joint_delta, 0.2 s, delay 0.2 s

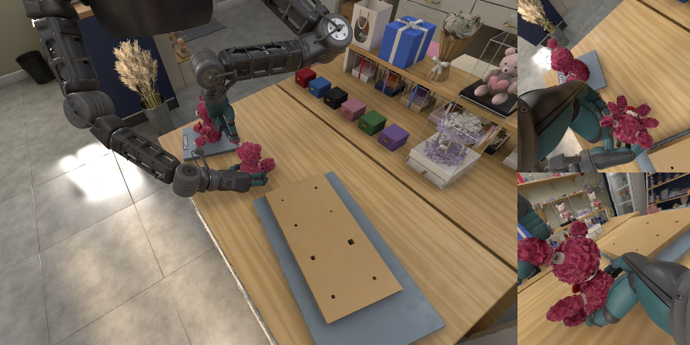R joints 33 2 -68 58 101 -47 -22, 358 198 37, -67 46 -58, 57 82 0, 74, tips 19 1 124, 25 89 126, 6 92 125, -10 43 55. L joints 37 47 -66 132 57 -101 -87, 326 164 168, 51 20 -84, 80 24 55, 20, tips 15 -29 124, 24 -64 125, 7 -63 125, -10 -43 56. Torso joints 439. Base. Camera 929 211 729, -63 1 -78, 13 99 -9

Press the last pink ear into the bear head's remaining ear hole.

R500500498499499500504484t503557486i497470497m500472495r500500500 L498504499493497509492485t501493498i499504499m500503499r500500500 B500500500
